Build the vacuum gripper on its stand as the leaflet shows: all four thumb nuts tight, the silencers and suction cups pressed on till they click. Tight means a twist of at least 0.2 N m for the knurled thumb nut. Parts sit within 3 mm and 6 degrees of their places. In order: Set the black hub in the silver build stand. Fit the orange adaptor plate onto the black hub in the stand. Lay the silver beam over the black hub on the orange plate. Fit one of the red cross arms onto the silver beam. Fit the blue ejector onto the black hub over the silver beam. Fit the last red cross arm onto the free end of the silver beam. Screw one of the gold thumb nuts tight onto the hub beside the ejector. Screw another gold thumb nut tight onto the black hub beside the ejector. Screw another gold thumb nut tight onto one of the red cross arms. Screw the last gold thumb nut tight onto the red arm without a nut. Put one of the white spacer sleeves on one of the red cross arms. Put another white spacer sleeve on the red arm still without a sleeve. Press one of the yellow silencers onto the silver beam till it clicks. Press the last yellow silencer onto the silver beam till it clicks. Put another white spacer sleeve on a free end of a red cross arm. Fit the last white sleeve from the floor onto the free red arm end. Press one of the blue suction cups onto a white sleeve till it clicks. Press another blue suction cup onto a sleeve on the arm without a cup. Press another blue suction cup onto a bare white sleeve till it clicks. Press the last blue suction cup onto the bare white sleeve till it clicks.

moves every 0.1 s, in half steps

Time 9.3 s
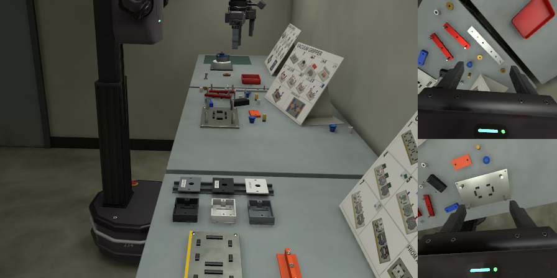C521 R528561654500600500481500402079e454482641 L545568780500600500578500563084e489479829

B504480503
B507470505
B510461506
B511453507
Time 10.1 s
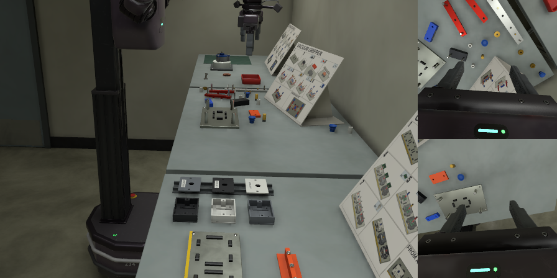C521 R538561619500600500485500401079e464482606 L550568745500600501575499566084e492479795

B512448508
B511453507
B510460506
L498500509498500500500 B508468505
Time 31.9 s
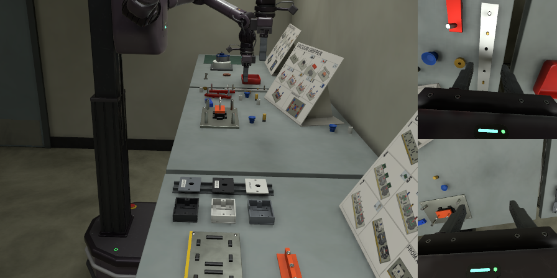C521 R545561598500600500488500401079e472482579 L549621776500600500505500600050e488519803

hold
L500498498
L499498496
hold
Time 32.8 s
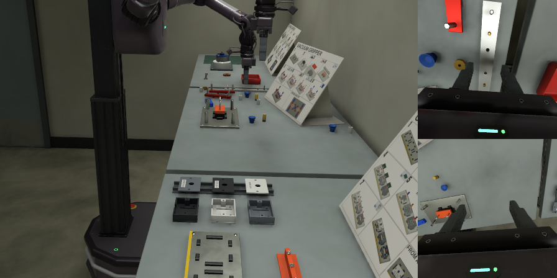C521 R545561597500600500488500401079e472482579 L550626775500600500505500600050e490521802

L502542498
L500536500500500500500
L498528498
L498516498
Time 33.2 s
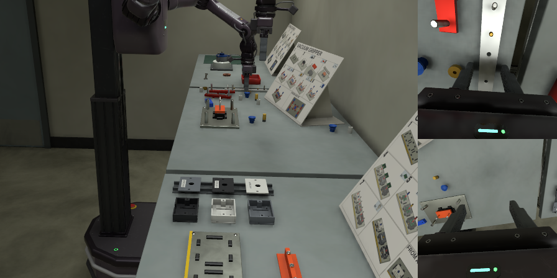C521 R545561597500600500488500401079e472482579 L550634774500600500505500600050e492524800

hold
L498498500
L498498500500500500460
L498498500500500500460
L498498500500500500460
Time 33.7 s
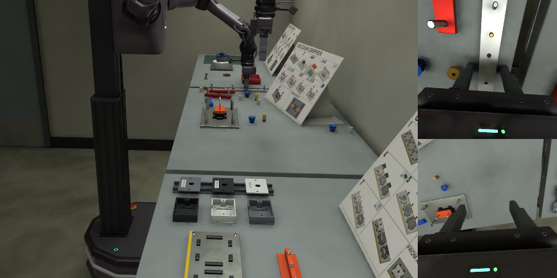C521 R545561597500600500488500401079e472482579 L550635774500600500505500600050e493525800

hold
hold
L498498498500500500464
hold
hold
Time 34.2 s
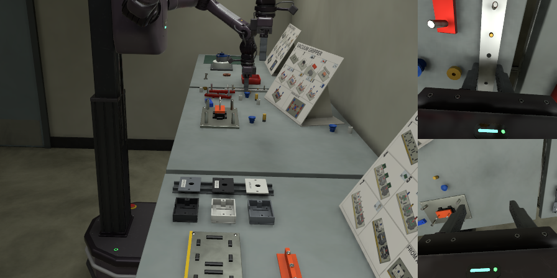C521 R545561597500600500488500401079e472482579 L550635774500600500505501600029e493525800

hold
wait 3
L496476501
L496454501e493476506
L498442500
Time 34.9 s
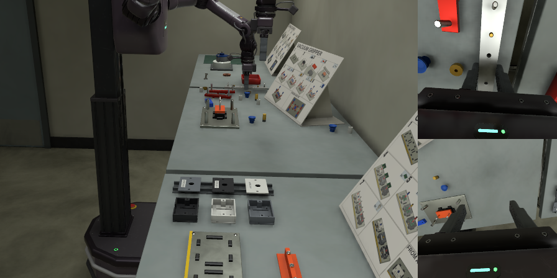C521 R545561598500600500488500401079e472483579 L550630775500600499505501600029e491522801

L498444498
L495460495500506500500
L493476487500514500500
L488480464500524500500
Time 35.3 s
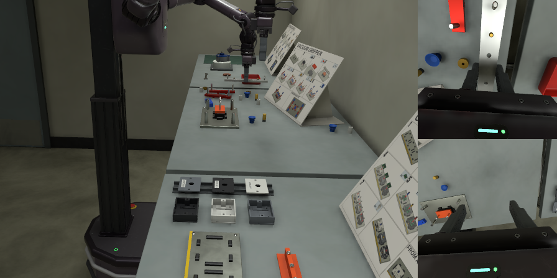C521 R545561597500600500488500401079e472483579 L550621773500600499510501599029e489519802

L479480439500530500500
L471478418502532500500e522484479
L466478405502532500500e527482474
L465480401500530500500e530484469
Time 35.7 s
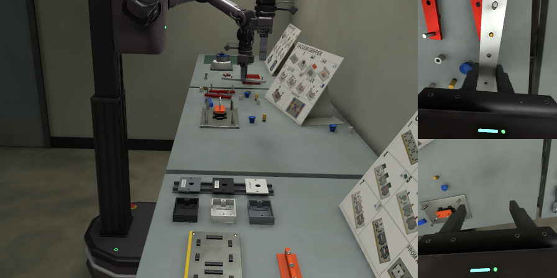C521 R545561598500600500488500401079e472482579 L545617756500600500534500594029e492516799

L465480399498530500500
L465480399498528500500
L463482401500526500500
L466486403500526500500
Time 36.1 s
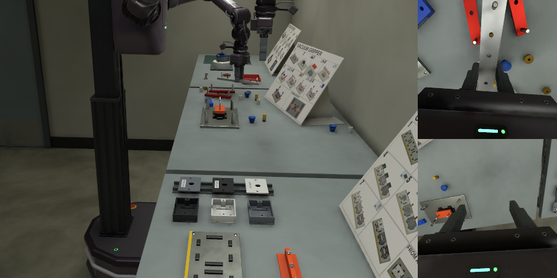C521 R545561597500600500488500401079e472483579 L537613734500600500553500585029e500514791

L468488404500526500500e544490436
L470490412500530500500e540488435
L470492416498536500500e534494438
L470494416498536500500e531496434
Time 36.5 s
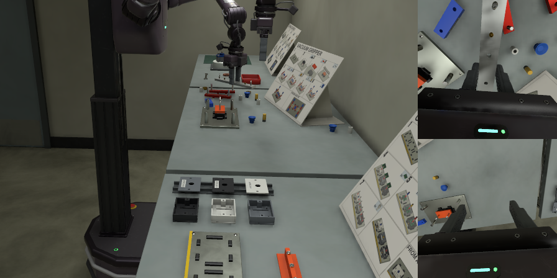C521 R545561597500600500488500401079e472482579 L531612714500600500572500570029e508512777

L470490414500536500500e530494428
L470488412500536500500e527494423
L470490412498536500500e522498420
L470492414498536500500e516494421
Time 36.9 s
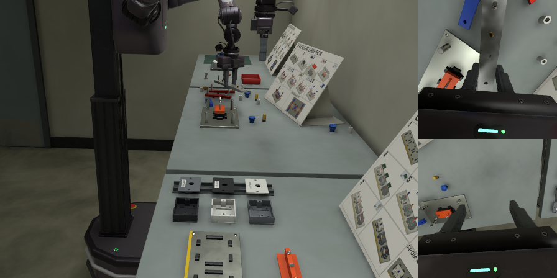C521 R545561597500600500488500401079e472482579 L525610694500600500588500547029e514510761

L470492414500536500500
L470492416500536498500
L469494419498536498500
L470496423498536500500
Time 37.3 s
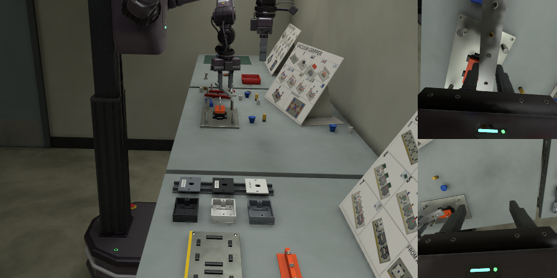C521 R545561597500600500488500401079e472482579 L518609675500600500598500521029e516510743

L475500430500534500500
L481506447500528498500
L487510466498522498500
L493506487498512500500
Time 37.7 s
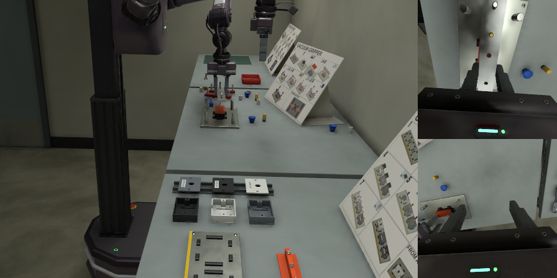C521 R545561597500600500488500401079e472482580 L514611662500600500600500499029e515511730

L496500501500504500500
hold
L498498502
hold
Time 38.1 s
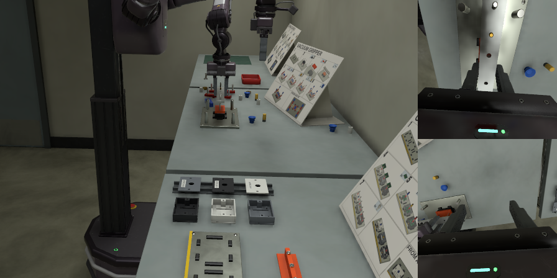C521 R545561597500600500488500401079e472482580 L514611662500600500600500497029e515511730

L498506502
L497512507e499502494
L497512507
L497508505
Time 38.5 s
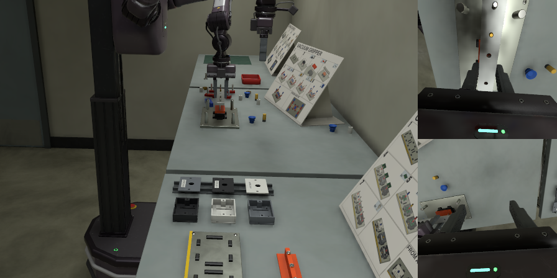C521 R545561597500600500488500401079e472482580 L514613662500600500600500497029e515511729

L498508502
L498508502
L498504502
hold
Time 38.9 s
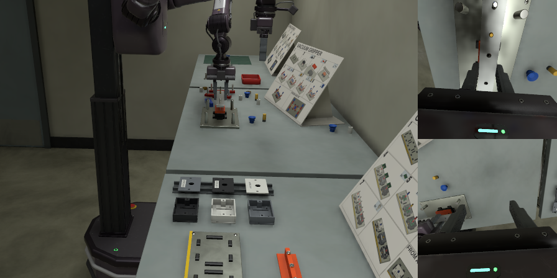C521 R545561597500600500488500401079e472482580 L514615662500600500600500497029e515512729

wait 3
L497496505
hold
hold
L499498504
hold
L499500504
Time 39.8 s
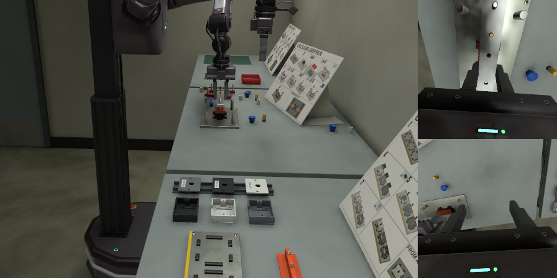C521 R545561597500600500488500401079e472482580 L514615662500600499600500497029e515512729

L497514505
L496528503
L498532502
L499540506
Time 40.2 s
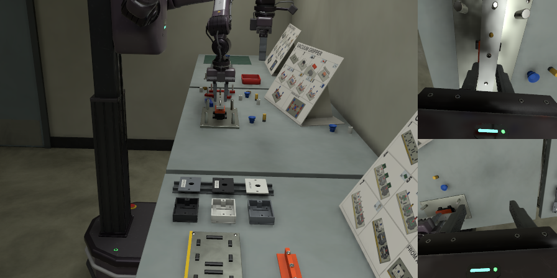C521 R545561597500600500488500401079e472482580 L514618662500600499600500497029e515514729

L499540504
L499518504502500500511
L497508505
hold
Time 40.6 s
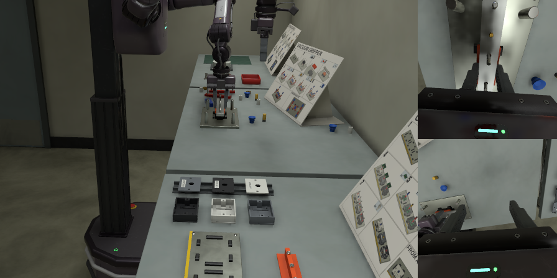C521 R545562597500600500488500401079e472482580 L514624662500600500600500497033e516518727

hold
hold
hold
hold
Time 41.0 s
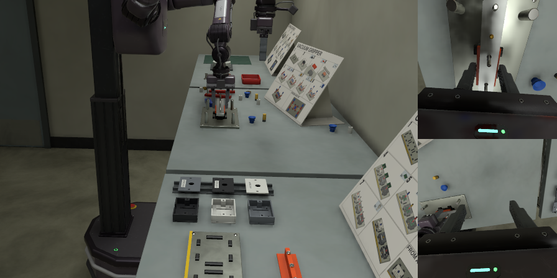C521 R545561597500600500488500401079e472482580 L514624663500600500600500497040e516518727

hold
hold
L499478504500506500500
L498458509500516500500
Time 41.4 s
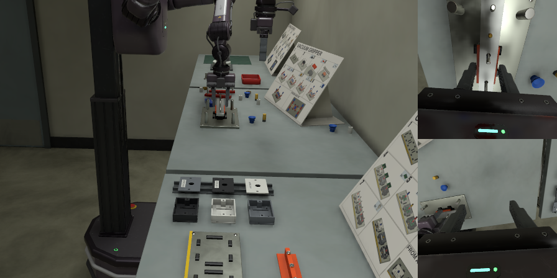C521 R545561597500600500488500401079e472482580 L514621663500600500600500493040e516517728

L498448529500536500500
L498446551500554500500e496440548
L498454578500564500500e493440567
L495470597500566500500e492452581
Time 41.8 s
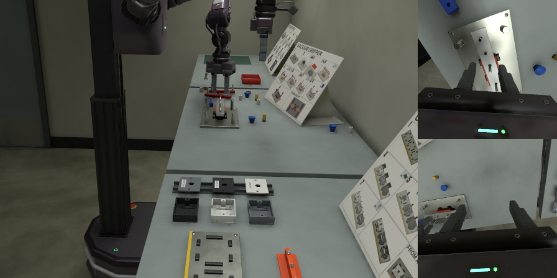C521 R545561597500600500488500401079e472482580 L514611676501600500588500453040e515505738

L495492605500566500500e488464582
L495508605500568500500e486474579
L495516605500568500500e483482575
L497516605500566500500e479484576
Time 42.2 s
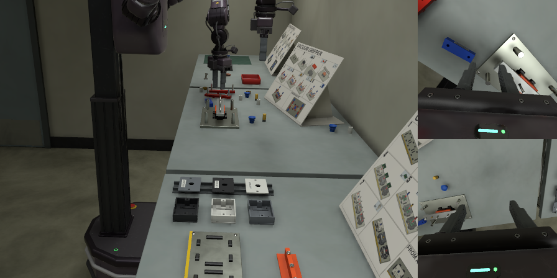C521 R545561597500600500488500401079e472482579 L513613699500600500554499416040e511498757

L497512605500562500500e475498587
L497510607502560500500e472522602
L498510609502560500500e463542616
L497510607500560500500e449550617
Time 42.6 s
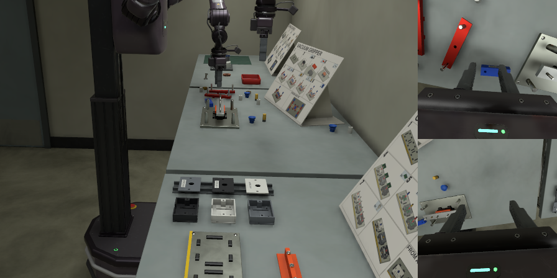C521 R545561597500600500488500401079e472482579 L513615723500600500510500400040e504502780

L498510598500558500500e442554604
L499512586502552500500e442556587
L498518562502542500500e457548558
L497520537502532500500e474536534
